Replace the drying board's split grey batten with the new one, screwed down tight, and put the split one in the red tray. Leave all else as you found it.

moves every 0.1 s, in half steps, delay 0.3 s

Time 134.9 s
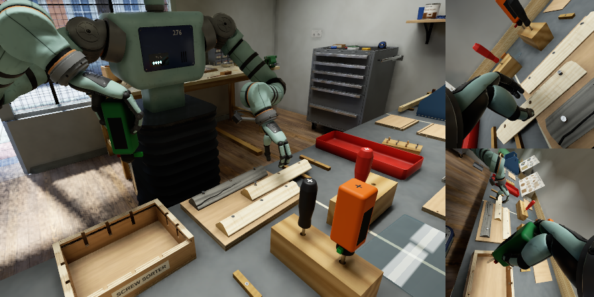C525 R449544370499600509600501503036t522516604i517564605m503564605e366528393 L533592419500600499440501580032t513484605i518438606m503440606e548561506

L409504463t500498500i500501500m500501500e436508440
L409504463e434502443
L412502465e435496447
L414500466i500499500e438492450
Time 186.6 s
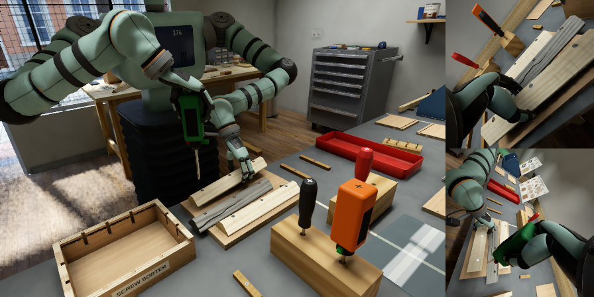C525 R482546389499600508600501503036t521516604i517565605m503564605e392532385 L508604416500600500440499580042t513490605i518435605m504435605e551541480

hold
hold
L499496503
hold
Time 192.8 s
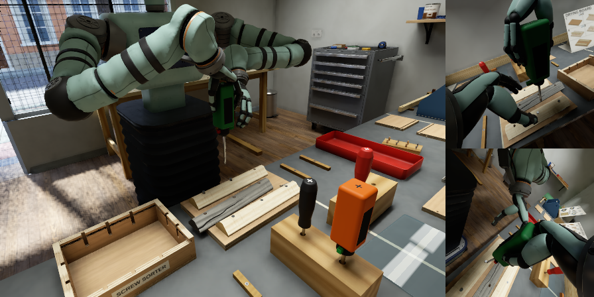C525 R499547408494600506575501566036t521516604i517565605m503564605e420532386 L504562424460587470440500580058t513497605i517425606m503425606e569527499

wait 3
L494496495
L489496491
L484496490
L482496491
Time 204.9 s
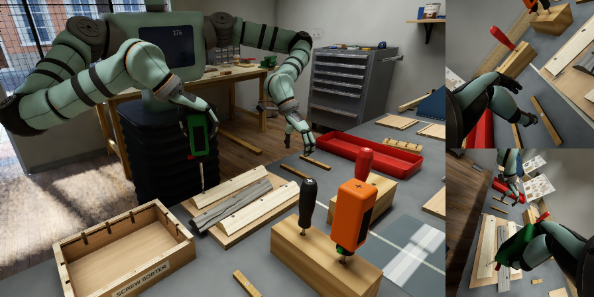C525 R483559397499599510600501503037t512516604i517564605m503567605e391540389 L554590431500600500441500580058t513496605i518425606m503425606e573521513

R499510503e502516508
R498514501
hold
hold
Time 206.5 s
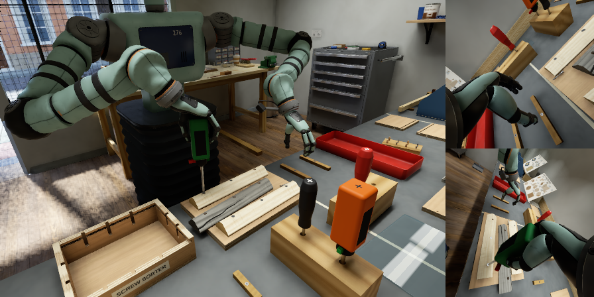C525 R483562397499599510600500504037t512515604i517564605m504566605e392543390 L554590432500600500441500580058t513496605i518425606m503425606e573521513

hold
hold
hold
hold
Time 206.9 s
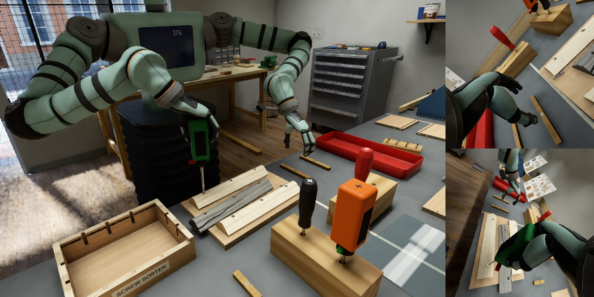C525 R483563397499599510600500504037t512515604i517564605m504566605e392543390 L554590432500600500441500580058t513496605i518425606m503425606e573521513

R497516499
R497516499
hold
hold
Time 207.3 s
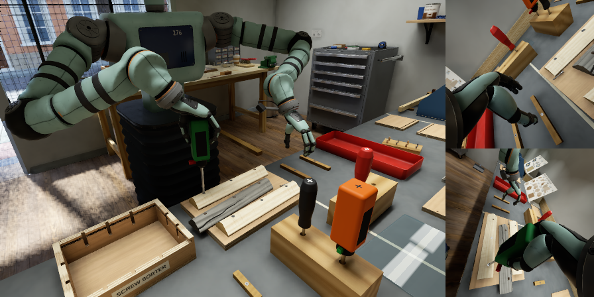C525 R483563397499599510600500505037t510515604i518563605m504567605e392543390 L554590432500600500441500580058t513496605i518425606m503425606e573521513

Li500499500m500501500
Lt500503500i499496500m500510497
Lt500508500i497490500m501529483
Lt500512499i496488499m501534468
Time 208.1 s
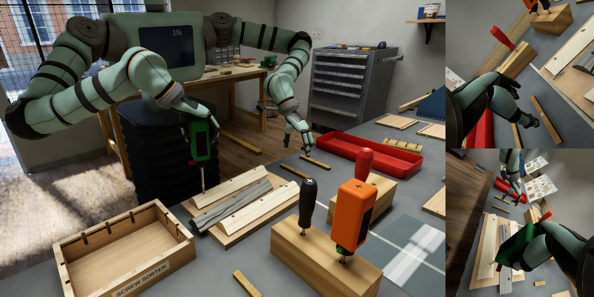C525 R483563397499599510600500505037t510515604i518563605m504567605e392543390 L554590432500600500441500580057t513506604i515414605m504457583e573521513

Lt500501500m501500495
Lt500496501i500501500
R497504499 L493504490t500490499i500507501
R497490499 L487512477t500485494i500511497
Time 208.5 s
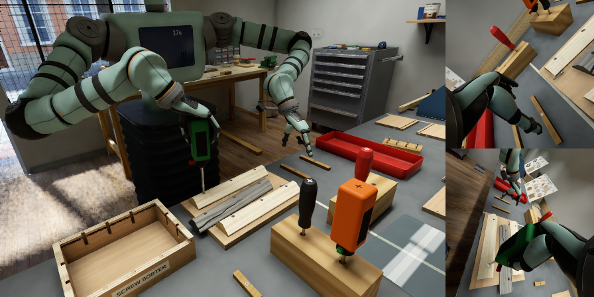C525 R483563397499599510600500505037t510515604i518563605m504567605e392543390 L554590432500600500441500580060t513510603i513411604m505463566e573521513

R497476499 L482514470t500485488i500515490
R499466503 L478514471t500489488i500513487
R511466515t501525493 L477514474t500489492i500510490
R528472529499502498500 L480514475t501489496i500510495
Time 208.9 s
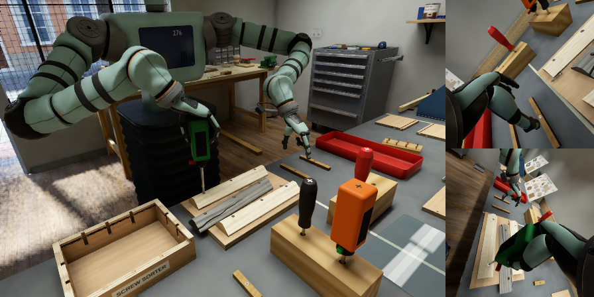C525 R483562397499599510600501504037t512515604i517564605m504567605e392543390 L553591429500600500441500580048t513501602i513418604m506463562e572523510

R540476536 L481514472t501491499i501510499
R545476538499502498500e556498497 L480516470i501512500e484514463
R539480532 L480516470t501492500i501508500
R526484523499502498500 L481516472500498500500t501492500i501505500
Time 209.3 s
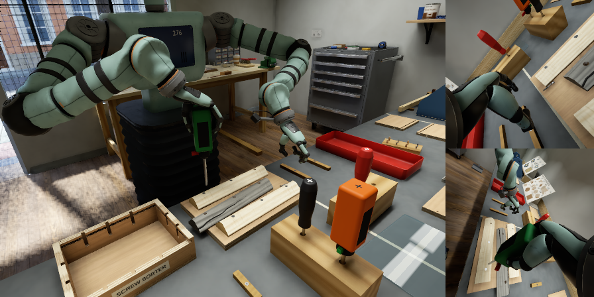C525 R488556401500599510600500503037t511516604i517564605m503567605e398538387 L548596421500600500441500580022t513484591i513436592m506463562e569529502

R512488513 L485518478t500500499i500501499
Rt501524493m500492498 L489522485t500499498i501506497m500500499
L494522494t500502500i500502500m499500500
L501522502t501498500
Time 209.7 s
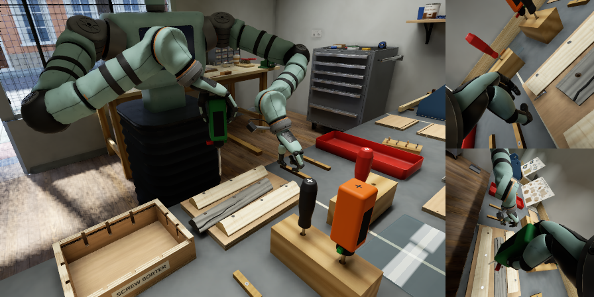C525 R495553406500600510600500502037t511516604i517564605m503567605e405538387 L545600415500600501440499580010t514477591i514445592m506463562e566531496

R499496503 L504522505m500500501
L504518505t501494498i501506498m500500499
L501510504t501489495i502511494m500500497
Lt500499501i500499501m500500501
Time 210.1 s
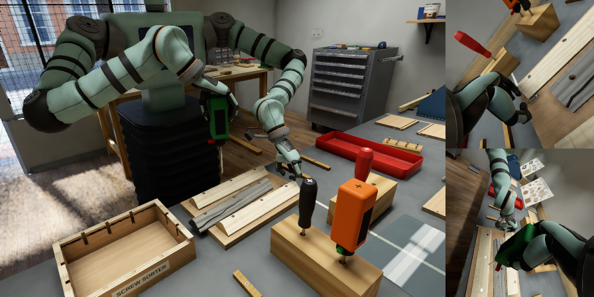C525 R495553406501600510600499501037t511516604i517564605m503567605e406538387 L544606413500600501440499580009t515477590i515448591m505463562e563535494

Rt500524493 Li499495502m500500501
Lt499505503
hold
hold
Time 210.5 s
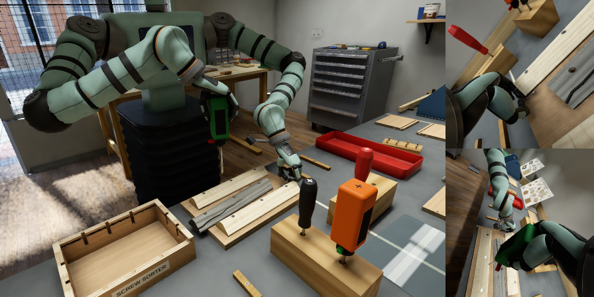C525 R496553407501600510600499501037t511516604i517564605m503567605e406538387 L544608413500600500440500580000t515469588i516454588m505463560e563536494

L501498502
hold
hold
L499496503
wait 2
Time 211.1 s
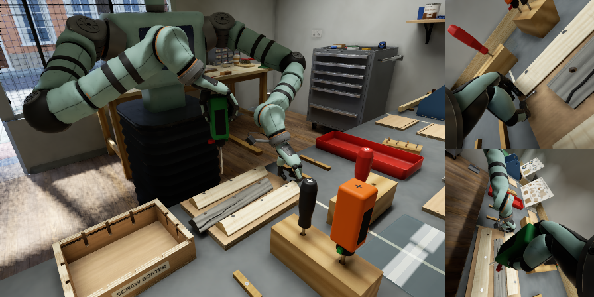C525 R496553406501600510600499501037t510516604i517564605m503567605e406538387 L545608414500600500440500580006t515474591i515447591m505463562e563536494

L496500499
L493504498
L494504500
L494504502
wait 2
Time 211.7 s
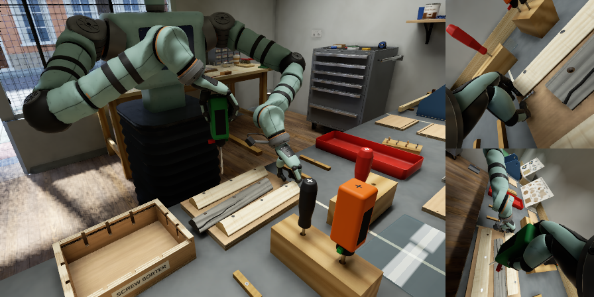C525 R496553406501600510600499501037t510516604i517564605m503567605e406538387 L544609413500600501440500580006t515474591i515447591m505463562e562537494

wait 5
L496498499
Li500500501
hold
hold
Lt500495500i501506500
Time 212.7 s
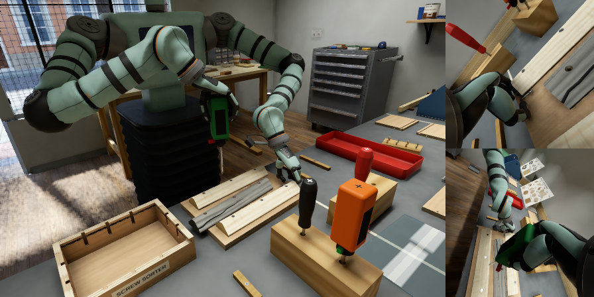C525 R496553407501600510600499501037t510516604i517564605m503567605e406538387 L544610413500600500440500580006t515474591i515447591m505463562e562538494

hold
Li501506499
Li501506499
Rt500524494 Lt500498500i501506499
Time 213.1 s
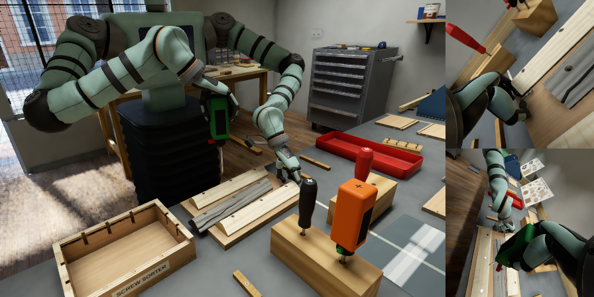C525 R496553407501600510600499501037t510516604i517564605m503567605e406538387 L544610413500600500440500580002t514471591i515449593m505463562e562538494

Lt500498500i501506499
Lt500497500
Lt500496500
Lt500496500i500501500
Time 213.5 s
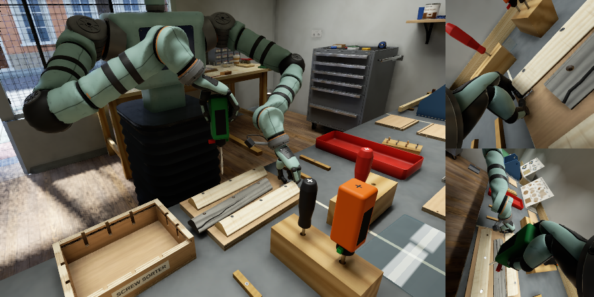C525 R496553407501600510600499501037t509516604i517564605m503567605e406538387 L544610413500600500440500580000t515469591i516454592m505463562e562538494

L498498501t500499498i500503498
Lt501497497i501505497m500500498
L498498501m500500497
Li501505497
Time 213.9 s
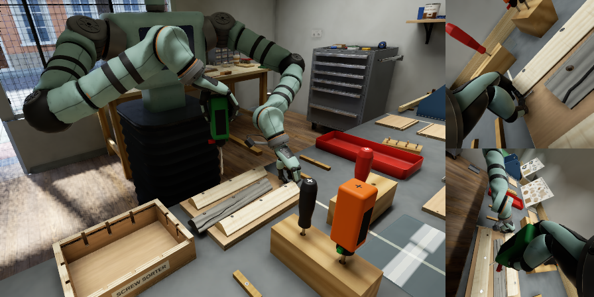C525 R496553407501600510600499501037t509516604i517564605m503567605e406538387 L544610413500600500440499580000t514467591i516455593m505463562e562538494

Lm500500497
hold
hold
L499496503m500500497
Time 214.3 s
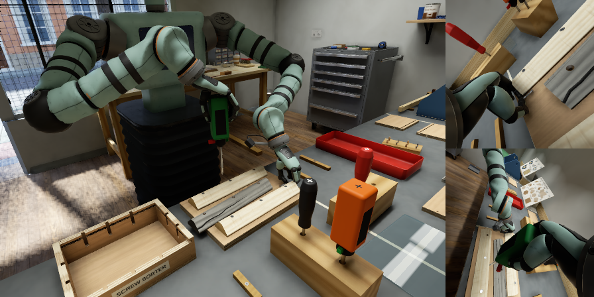C525 R496553407501600510600499501037t509516604i517564605m503567605e406538387 L544610413500600500440500580000t515468590i516455592m505463559e562538494

L499494504
L502494506
L505496509t500497499i500504498
L507498510
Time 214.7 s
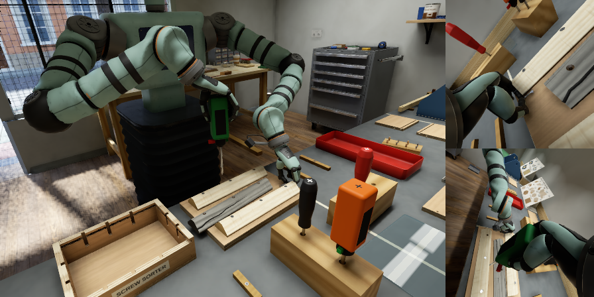C525 R496553406501600510600499501037t509516604i517564605m503567605e406538387 L544610413500600500440500580000t515468590i516456592m505463556e562538494

L508496512m500500501
L507496510m500500502
L507498508i501503498
hold
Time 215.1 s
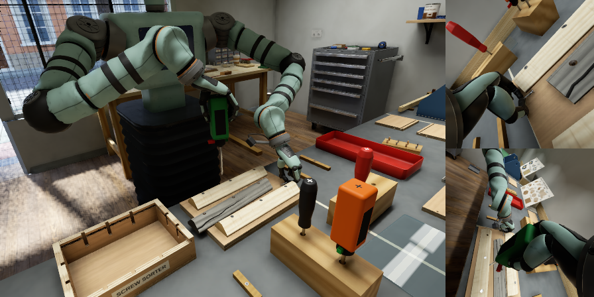C525 R495553406501600510600499501037t509516604i517564605m503567605e406538387 L545610415500600500440500580000t515468591i516456592m505463555e563537495

hold
hold
Lt500499499i500502499
Lt499500500i499500500
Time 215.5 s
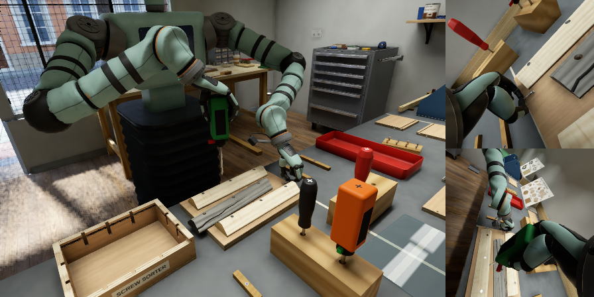C525 R496553406501600510600499501037t509516604i517564605m503567605e406538387 L546610416500600500440500580000t515468591i516456592m505463557e563537497

Lt500501500i500499500
Lt500502500i500498500
Lt500503500i500496500
Lt500505500i499493500m500500502
Lt500503500m500500504
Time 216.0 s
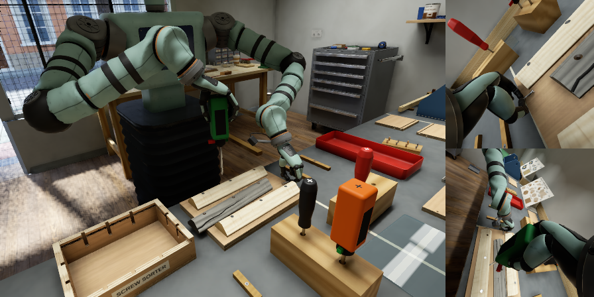C525 R496553406501600510600499501037t509516604i517564605m503567605e406538387 L546610416500600500440500580000t514468591i516456592m505463557e563537497

Lm500500504
Lm500500503
hold
Lm500500501
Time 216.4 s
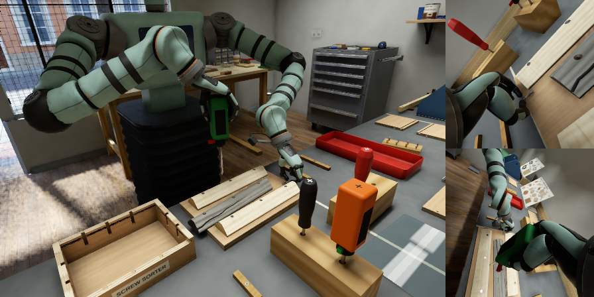C525 R496553406501600510600499501037t509516604i517564605m503567605e406538387 L546610416500600500440500580004t514472591i515449592m505463559e563537497

Lm500500501
hold
L499494503
L496494501
L491494497
L487496493
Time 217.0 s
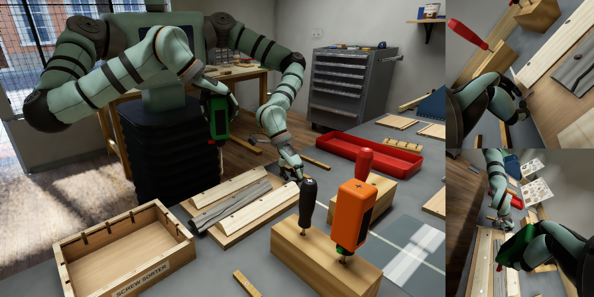C525 R496553406501600510600499501037t509516604i517564605m503567605e406538387 L546610416500600501440500580004t514473591i515448592m505463562e563537497

L487496493
L490496495
L495498497
L497500499
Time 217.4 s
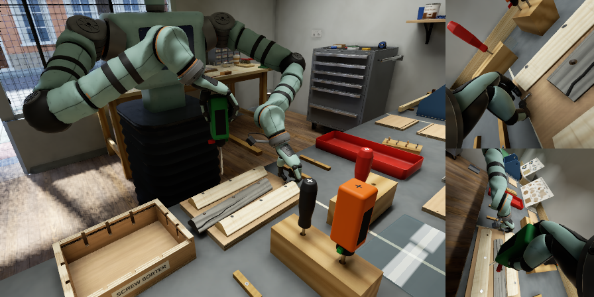C525 R496553407501600510600499501037t509516604i517564605m503567605e406538387 L544609415500600501440499580004t514473591i515448592m505463562e563537496

hold
hold
hold
Rt502524493 L497496503
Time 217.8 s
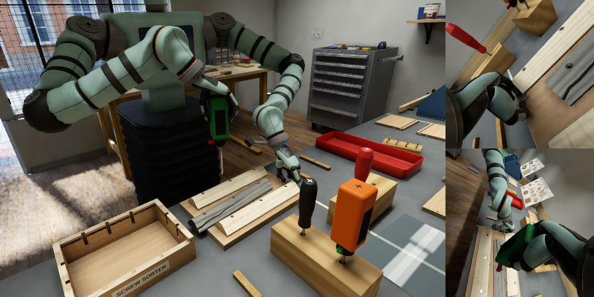C525 R496553406501600510600499501037t509516604i517564605m503567605e406538387 L544610414500600501440500580004t514473591i515448592m505463562e562538495

L495498506
L495500506
L497500505
L499500503
hold
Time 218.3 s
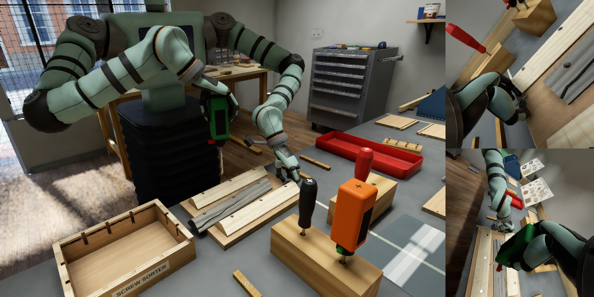C525 R496553406501600510600499501037t509516604i517564605m503567605e406538387 L543610414500600500440500580004t514473591i515448592m505463562e562538495

hold
hold
Lt500495500i500505500
hold
hold
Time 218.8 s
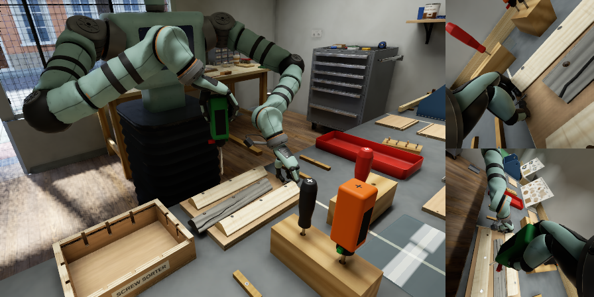C525 R496553407501600510600499501037t509516604i517564605m503567605e406538387 L543610415500600500440500580004t514473591i515448592m505463562e562538495

Lt500497500i500505500
Lt500497500
Lt500497500i500504500
Lt500500499i500501500
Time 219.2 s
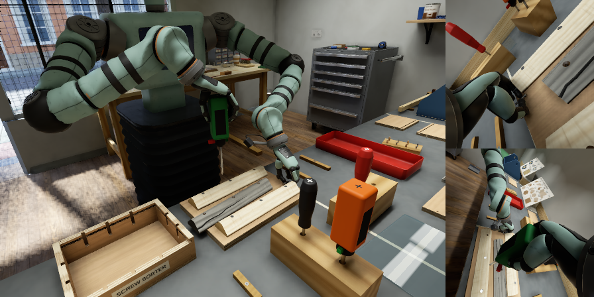C525 R496553406501600510600499501037t509516604i517564605m503567605e406538387 L543610415500600500440500580000t514469591i515453591m505463562e562538495

L499500503t501498498i501503498m500500499
Lt501498497m500500497
L499498503t501496498i501504498
Lm500500497
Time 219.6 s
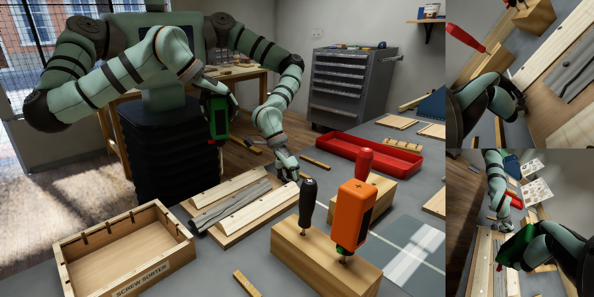C525 R496553407501600510600499501037t509516604i517564605m503567605e406538387 L543610415500600500440500580000t514467591i516455592m505463562e562538495

Lt500497499m500500497
hold
Lm500500497
hold
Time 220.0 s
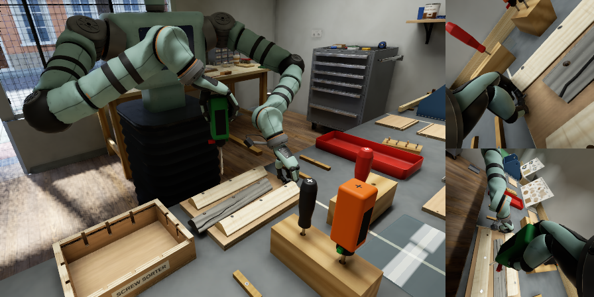C525 R496553407501600510600499501037t509516604i517564605m503567605e406538387 L543610415500600500440500580000t515467590i516455591m505463559e562538495

hold
L499494503m500499498
L499490503
L501484502
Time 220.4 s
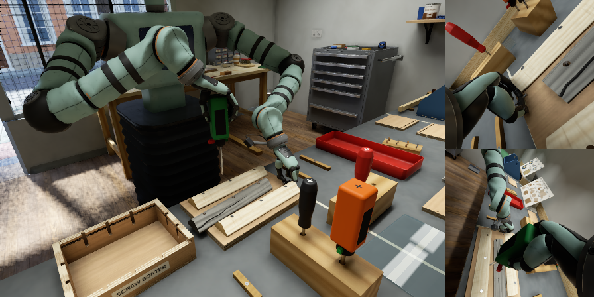C525 R496553407501600510600499501037t509516604i517564605m503567605e406538387 L543610415500600500440500580000t515467590i516455591m506463556e562538495

L501480502
L499478503
L499478503
L499480503
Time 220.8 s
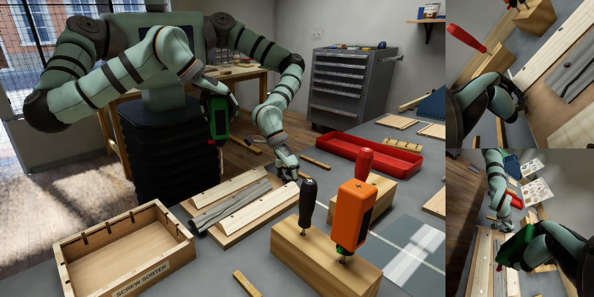C525 R496553406501600510600499501037t509516604i517564605m503567605e406538387 L543609415500600500440499580000t515467590i516455592m505462554e562538495

L501480502
L500482500
L498484501
hold
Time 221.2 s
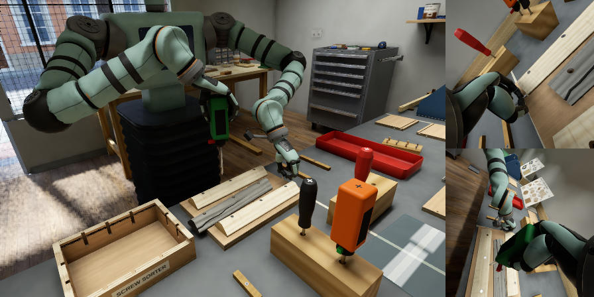C525 R496553406501600510600499501037t509516604i517564605m503567605e406538387 L543605415500600500440500580000t515467590i516455592m505462554e564536496

hold
hold
L497494505495500506500
L492492507489498512500
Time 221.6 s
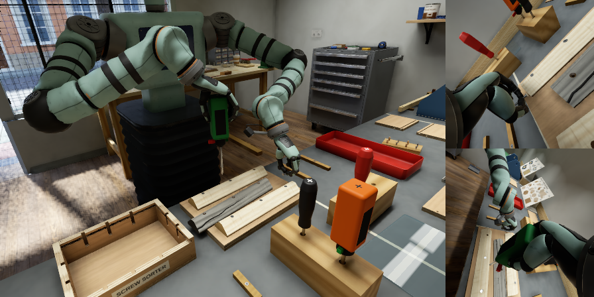C525 R496553406501600510600499501037t509516604i517564605m503567605e406538387 L543602415500600500440500580000t515467590i516455592m505462554e564535496

L488490508484498517500
L486488510482498522500
L487488512480496525500
L485488513479496525500e508506539
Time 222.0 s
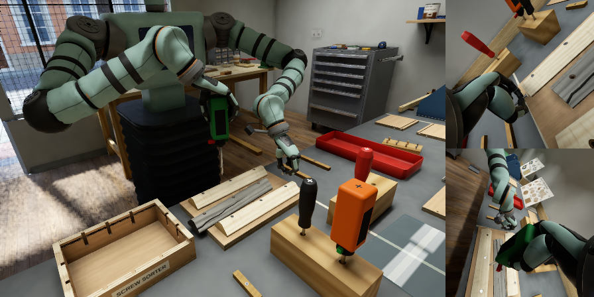C525 R496553406501600510600499501037t509516604i517564605m503567605e406538387 L542601415494600495439500579000t515467590i516455592m505462554e565535500

L483488512477496526500e506508540
L485488511477496526500
L485488511477496526500
L483488512477496526500
